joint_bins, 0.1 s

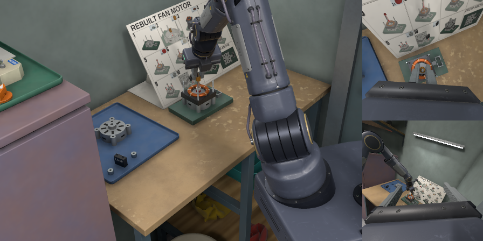R joints 11 -26 5 119 71 62 62, 349 -121 489, 55 83 -7, 78 -48 39, 110. L joints -20 33 -30 99 -7 24 2, 570 249 129, 44 2 -90, 4 -100 0, 15. Torso joints 570. Base. Camera -668 588 857, 80 -18 -58, -25 -97 -5

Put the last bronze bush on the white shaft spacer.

128 128 128 128 128 128 128 255 129 129 128 128 128 127 128 20 128 128 128 128
